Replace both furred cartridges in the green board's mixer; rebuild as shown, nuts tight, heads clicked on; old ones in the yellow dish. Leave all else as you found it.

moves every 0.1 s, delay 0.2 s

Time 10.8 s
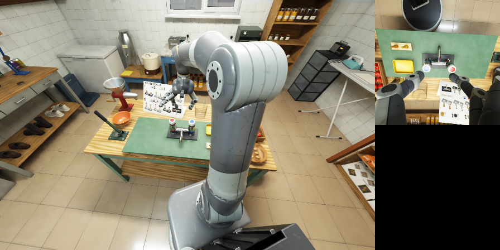C549 R497619395496600500401496510061t500456676i530625656m500540678r470625656e525526303 E481549

hold
R500500499
hold
hold
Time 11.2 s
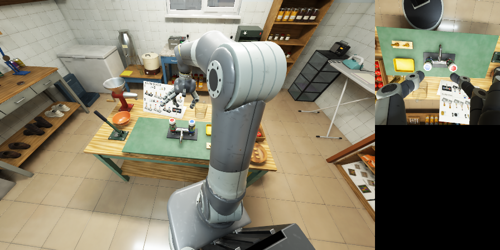C549 R498619396496600500401496510062t500456676i530625656m500542678r470625656e525527303 E481549

R494509504
R488518509
R481528514
R478533516500501500500
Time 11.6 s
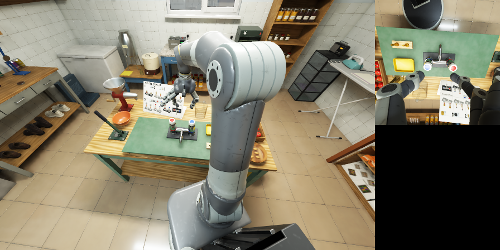C549 R496622398496600500401496510062t500456676i530625656m500542678r470625656e524528307 E481549

R476535517
R475536518
R475537518
R476537517
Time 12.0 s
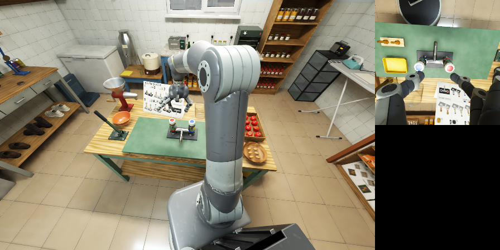C549 R487636405497600499401497511062t500456676i530625656m500542678r470625656e520534320 E481549

R478536516
R481535514
R487530510501501501500
R493523505
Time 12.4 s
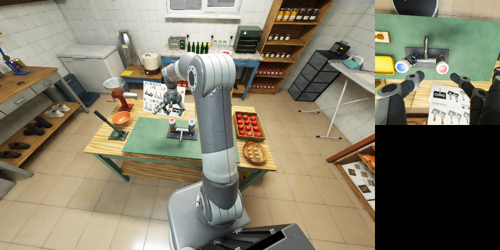C549 R477653412497600499401497511062t500456676i530625656m500542678r470625656e515543332 E481549

R497513502
R499507500
hold
R500502500
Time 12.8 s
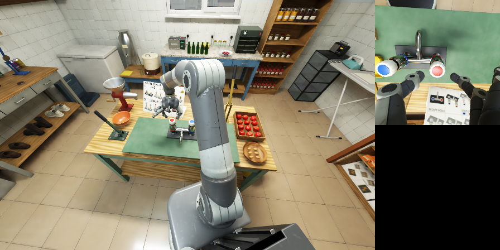C549 R473662414496600500401496512062t500456676i530625656m500542678r470625656e513546336 E481549

hold
hold
hold
R501504500
